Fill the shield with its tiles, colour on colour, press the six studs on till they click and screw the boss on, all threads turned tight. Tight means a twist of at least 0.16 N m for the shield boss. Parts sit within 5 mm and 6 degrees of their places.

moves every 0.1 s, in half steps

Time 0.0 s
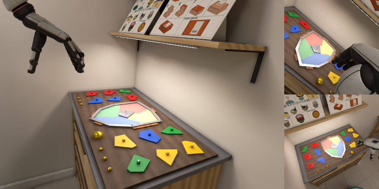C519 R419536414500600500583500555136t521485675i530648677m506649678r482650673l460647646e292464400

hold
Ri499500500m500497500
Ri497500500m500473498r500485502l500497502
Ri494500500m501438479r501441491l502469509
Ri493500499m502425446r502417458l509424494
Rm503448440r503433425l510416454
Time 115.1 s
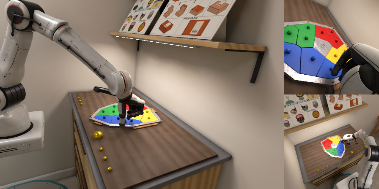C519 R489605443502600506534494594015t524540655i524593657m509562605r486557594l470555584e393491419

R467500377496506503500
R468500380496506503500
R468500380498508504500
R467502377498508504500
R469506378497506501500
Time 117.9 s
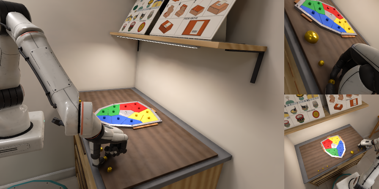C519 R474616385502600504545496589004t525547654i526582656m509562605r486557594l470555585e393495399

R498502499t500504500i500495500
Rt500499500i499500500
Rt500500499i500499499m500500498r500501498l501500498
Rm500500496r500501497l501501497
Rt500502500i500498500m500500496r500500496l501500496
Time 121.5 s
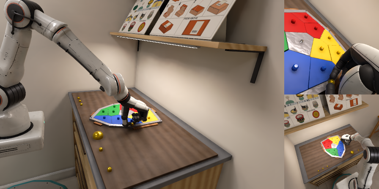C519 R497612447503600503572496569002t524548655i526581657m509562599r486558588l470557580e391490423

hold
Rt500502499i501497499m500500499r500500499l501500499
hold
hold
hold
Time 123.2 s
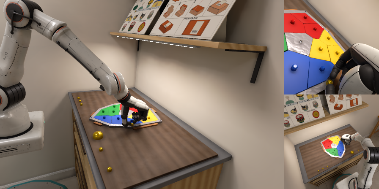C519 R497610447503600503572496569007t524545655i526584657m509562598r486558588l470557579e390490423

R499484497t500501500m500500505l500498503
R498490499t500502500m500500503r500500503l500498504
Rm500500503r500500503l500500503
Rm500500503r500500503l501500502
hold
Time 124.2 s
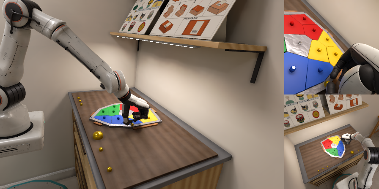C519 R497609447503600503572496569000t524551655i526582657m509561605r486558593l470555584e389489423

R498500499i501495500
R498502499t500503500i501495500
Rt500504500i500495500
R498502499t500504500i500496500
R498504499t500504500
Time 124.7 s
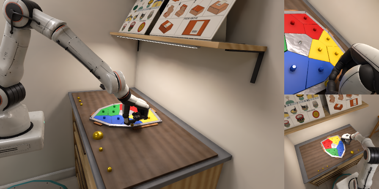C519 R497609447503600502572496570000t524556655i526575657m509561605r486558593l470555584e390490423

R498510499t500500499
R498518499t501511494i502488493m499500498r500500498l500501498
R498524499t504522487i505478486m500500495r500500496l500500496
R496528500t505529482i506473480r500500496l501500496
R496534500i506473481m500500495r500500496l501501496
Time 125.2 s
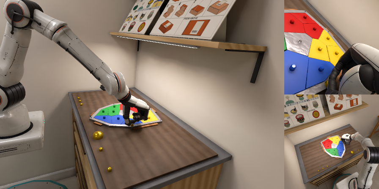C519 R498611447504600503572495569000t524559651i527573654m509562601r486557590l470555581e391490423

R494534499t505527485i506474483m500500495r500500496l501501496
R494534499r500501496
R494536499m500500496r499501496l500501497
Rm500500496r499501496l500501497
R494536499499500502500m500500496r499501496l500501497
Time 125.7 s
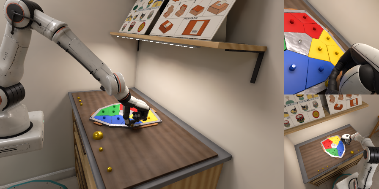C519 R498611447504600503572495569000t524559651i527573653m509562594r486558583l470557575e391490423

Rm500501496r500501497l500501497
R494532499t505526486i506475484
R494516499t503517492i503485491m500500502r500500502l501500502
R494498499t501497500i500504499m500496506r500499508l501498508
R494482499t500483505i497518503m499499508l501498506
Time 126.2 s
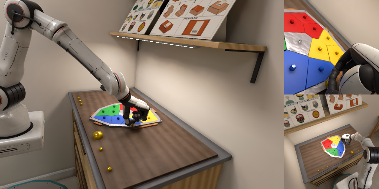C519 R498611447503600503572496569000t525559651i527574654m510561593r486558584l470557576e390490423

R495470497t500481505i497519503m499500507r500499504l501497505
R495470484t500486502r500500503l501498504
R491480469500498500500m500500503r500500503
R487490446500496500500t500499499m500501506r500500503l500500502
R485496425500494500500m500501505r500500503l500501502
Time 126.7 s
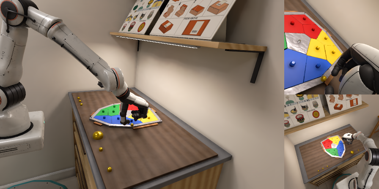C519 R496605440503600502571496570015t525540654i524593657m509561602r486558591l470554583e386488422

R480500404502494501500
R476500391502492501500
R473500382499492502500
R473500382499492502500
R473502382499492502500
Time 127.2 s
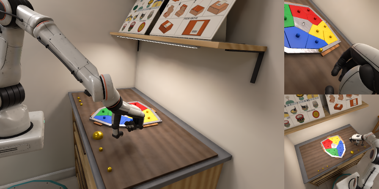C519 R490605411504600504566494575016t525540654i524593657m509562605r486558593l470555585e387490413

R475502383498492504500
R475504383498492504500
R475506388499494502500
R477514400499494502500
R481524416496494503500
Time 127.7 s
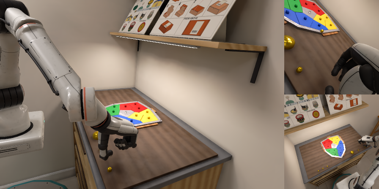C519 R483606381504600505561494579016t525540654i524593657m509562605r486558593l470555585e391494400

R486528441496496503500
R490524459
R495514479
hold
hold
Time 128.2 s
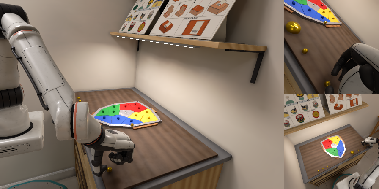C519 R481612371503600504559495580016t525540654i524593657m509562605r486558593l470555585e394498395

R498498504500498500500
hold
hold
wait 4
R498500504
hold
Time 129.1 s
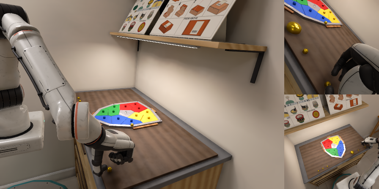C519 R481612371502600504559495581016t525540654i524593657m509562605r486558593l470555585e394498395

R499498502
hold
R497504501t500505500i501494499
R497514501498502499500
R497520501
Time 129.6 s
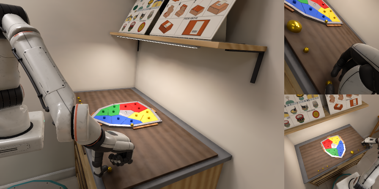C519 R481614371503600503559496580009t525545654i525588656m509562605r486558593l470555585e394498394

R497520501t500502500i500495500
R498514499
R498508499t499502500i500496500
Rt499503500i500495500
R499500502
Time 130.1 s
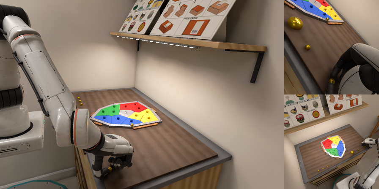C519 R481616371503600503559496580003t524548654i526583656m509562605r486558593l470555585e395499394

Rt500503500i500496500
Rt501500500i500499500
R497500501t501500499i500499499m500500497r500500497l500501498
Rt500502499i500498499m500500496r500500496l500501497
Rm500500496r500500496l501500496
